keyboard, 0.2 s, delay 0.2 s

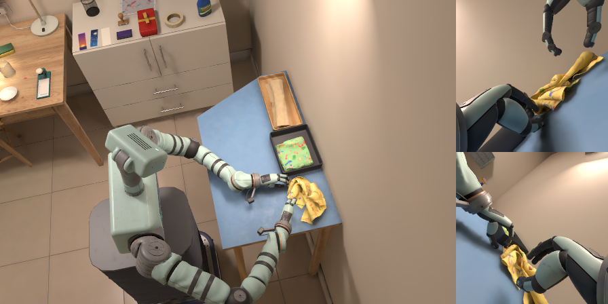R 114 1553 679, 26 80 55, 34 -60 72, 35, tips 13 16 104, 18 63 105, 4 63 105. L 101 1597 807, 69 72 6, -71 69 -14, 13, tips 13 -27 104, 18 -52 105, 3 -52 105. Base. Camera 1616, -7 85 52, 100 9 0

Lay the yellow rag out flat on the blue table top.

L> d3 r1 w4 q1 z11 thumb 0 1 0
